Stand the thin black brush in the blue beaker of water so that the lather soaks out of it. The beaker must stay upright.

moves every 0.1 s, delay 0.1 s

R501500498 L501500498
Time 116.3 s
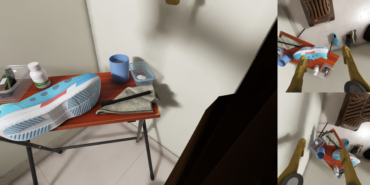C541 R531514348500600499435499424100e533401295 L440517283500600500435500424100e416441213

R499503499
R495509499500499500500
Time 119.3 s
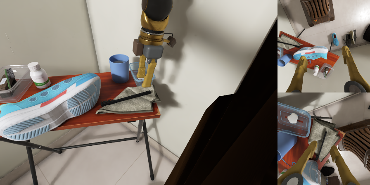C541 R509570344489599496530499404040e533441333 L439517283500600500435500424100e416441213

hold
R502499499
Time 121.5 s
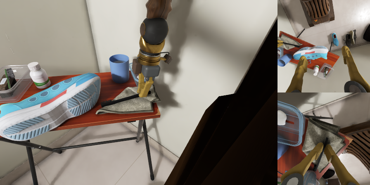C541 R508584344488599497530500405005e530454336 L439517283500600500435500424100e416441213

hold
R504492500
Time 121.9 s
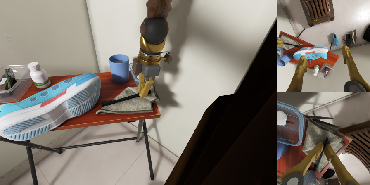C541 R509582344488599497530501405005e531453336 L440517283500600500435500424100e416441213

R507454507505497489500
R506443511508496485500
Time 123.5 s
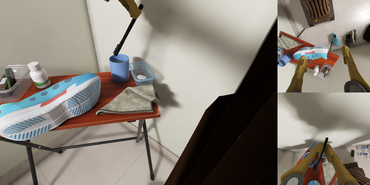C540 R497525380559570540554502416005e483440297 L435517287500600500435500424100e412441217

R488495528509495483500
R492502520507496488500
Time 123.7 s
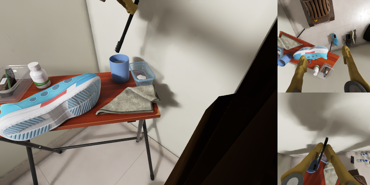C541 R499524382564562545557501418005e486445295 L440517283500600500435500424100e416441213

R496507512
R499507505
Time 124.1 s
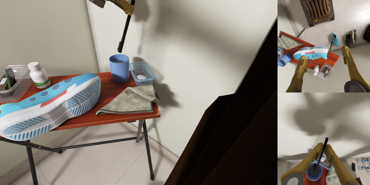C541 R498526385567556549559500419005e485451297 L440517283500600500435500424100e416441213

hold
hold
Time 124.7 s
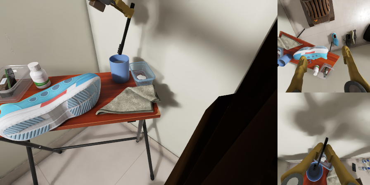C541 R497530385567556549559500419005e485454298 L439517283500600500435500424100e416441213

R496541494
R495542494
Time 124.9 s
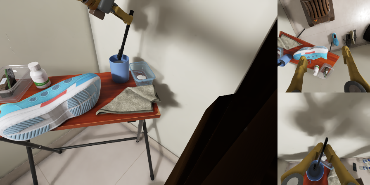C541 R496537384567556549559500419005e484459299 L440517283500600500435500424100e416441213

R495541494
R496539493
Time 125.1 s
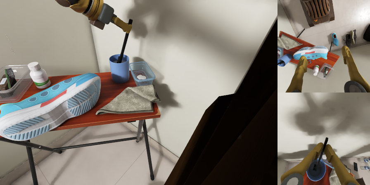C541 R495544384567556549559500419005e484465300 L440517283500600500435500424100e416441213

R497533494
R498527494
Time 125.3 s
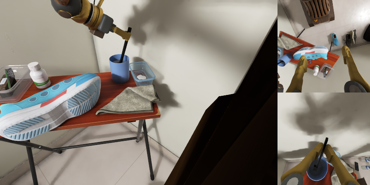C541 R494550383567556549559500419005e484470301 L440517283500600500435500424100e416441213

R499519495
R500512496
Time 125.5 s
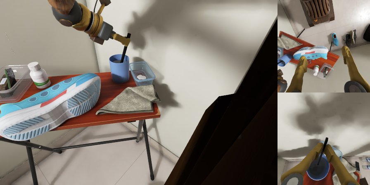C541 R494554383567556549559500419005e485473301 L440517283500600500435500424100e416441213

hold
hold
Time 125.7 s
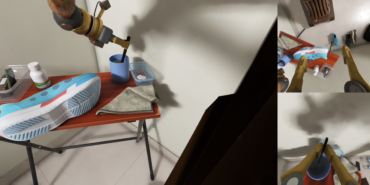C541 R493555382567556549559500419005e485474301 L440517283500600500435500424100e416441213

hold
hold
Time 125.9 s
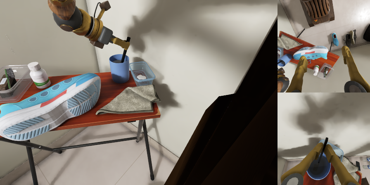C541 R493555382567556549559500419005e485474301 L440517283500600500435500424100e416441213

hold
hold
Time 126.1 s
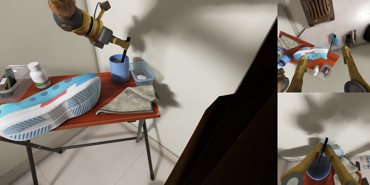C541 R493555382567556549559500419005e485474301 L440517283500600500435500424100e416441213

R501500498
hold
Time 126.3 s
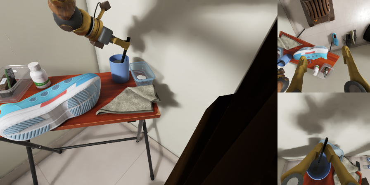C541 R493555382567556549559500419005e485475301 L440517283500600500435500424100e416441213

hold
hold
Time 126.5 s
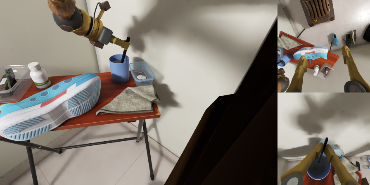C540 R489556386567556549559500419005e481475305 L435517287500600500435500424100e411441217

R502500498500500501534
hold
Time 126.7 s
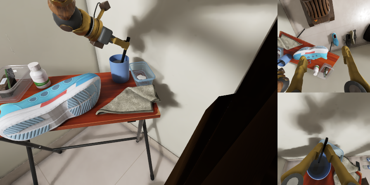C540 R489556386567556549559500419006e481475305 L435517287500600500435500424100e411441217

hold
hold
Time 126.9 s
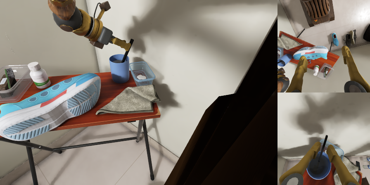C541 R493556383567556549559500419039e485475302 L440517283500600500435500424100e416441213

R502498497500500500500
hold
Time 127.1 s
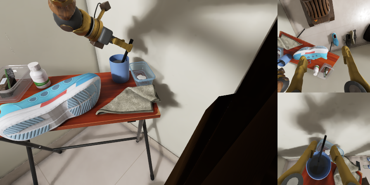C541 R493556383567556549559500419040e485475302 L440517283500600500435500424100e416441213

R501498497
R498495495
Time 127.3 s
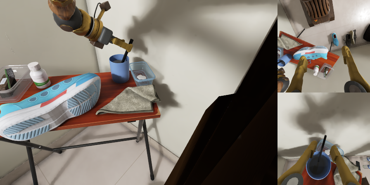C541 R493556382567556549559500419040e485475302 L440517283500600500435500424100e416441213

R494490492
R486481486
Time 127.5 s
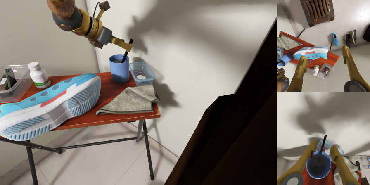C541 R492555382567556549559500419040e485474301 L440517283500600500435500424100e416441213

R480472482
R475463479
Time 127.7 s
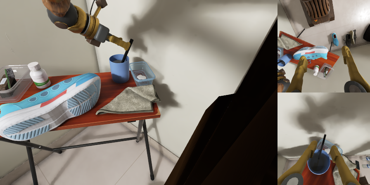C541 R489551380567556549559500419040e483471299 L440517283500600500435500424100e416441213

R476458479
R479458481
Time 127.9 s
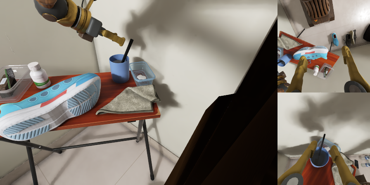C541 R485545376567556549559500419040e482467296 L440517283500600500435500424100e416441213

R483460484e502488504
R488468487e504493510
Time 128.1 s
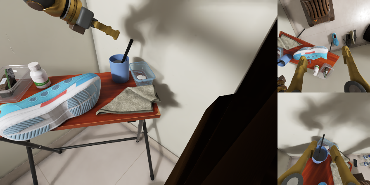C540 R477539377567556549559500419040e477462296 L435517287500600500435500424100e412441217

R493477491e505499513
R498486495e505506512
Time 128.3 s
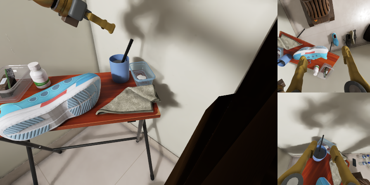C540 R475534376567556549559500419040e478458297 L435517287500600500435500424100e412441217

Re504512512
hold
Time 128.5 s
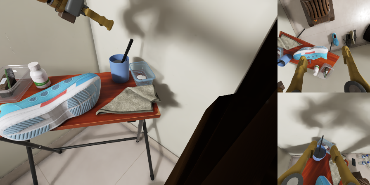C541 R479532372567556549559500419040e482456293 L440516283500600500435500424100e416441213

hold
hold
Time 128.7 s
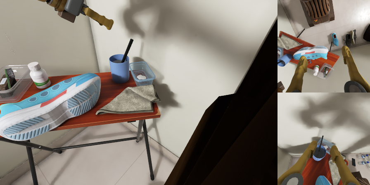C541 R479532372567556549559500419040e482456294 L440517283500600500435500424100e416441213

hold
hold
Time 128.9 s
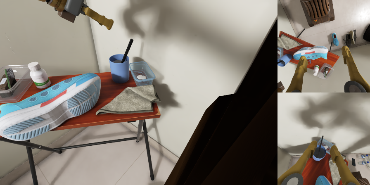C541 R479532372567556549559500419040e482456294 L440517283500600500435500424100e416441213

hold
hold
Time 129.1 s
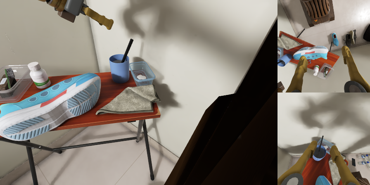C541 R479532372567556549559500419040e482456294 L440517283500600500435500424100e416441213

hold
hold
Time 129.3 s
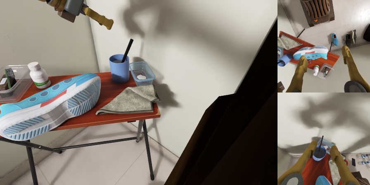C541 R479532372567556549559500419040e482456294 L440517283500600500435500424100e416441213

done
